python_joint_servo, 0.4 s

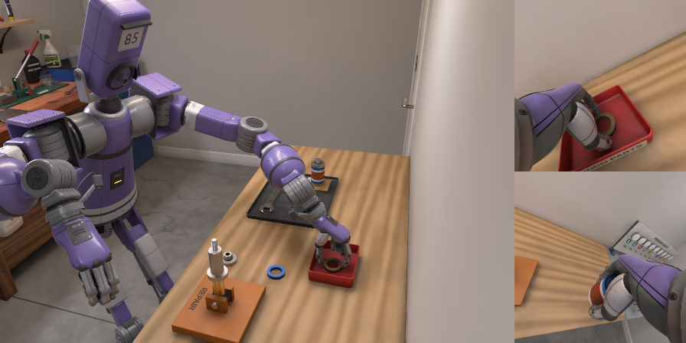R joints 121 74 -82 109 -111 77 -135, 526 -352 246, 1 -3 -100, 99 -16 1, 41, tips 14 18 124, 22 73 125, 4 75 125, -12 68 122. L joints 98 30 -88 60 50 -50 69, 706 206 20, 7 -15 -99, -93 -36 -1, 30, tips 15 -15 124, 15 -76 125, 7 -45 63, -10 -43 56. Torso joints 443. Base. Camera 1135 -622 775, -57 69 -45, 78 62 -4
right.servo_j([2.110, 1.287, -1.430, 1.898, -1.942, 1.340, -2.365])
right.gripper.move(0.041)
right.move_thumb(0.014, 0.018, 0.124)
right.move_index(0.022, 0.073, 0.125)
right.move_middle(0.004, 0.075, 0.125)
right.move_ring(-0.012, 0.068, 0.122)
left.servo_j([1.710, 0.530, -1.534, 1.040, 0.866, -0.875, 1.202])
left.gripper.move(0.030)
left.move_thumb(0.015, -0.015, 0.124)
left.move_index(0.015, -0.076, 0.125)
left.move_middle(0.007, -0.045, 0.063)
left.move_ring(-0.010, -0.043, 0.056)
torso.move(0.443)
base.move(0.000, 0.000, 0.000)

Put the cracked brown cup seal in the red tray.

right.servo_j([2.111, 1.286, -1.430, 1.898, -1.942, 1.342, -2.365])
right.gripper.move(0.026)
right.move_thumb(0.016, 0.038, 0.120)
right.move_index(0.020, 0.062, 0.123)
right.move_middle(0.005, 0.067, 0.123)
left.gripper.move(0.035)
left.move_thumb(0.015, -0.011, 0.124)
left.move_index(0.014, -0.080, 0.125)
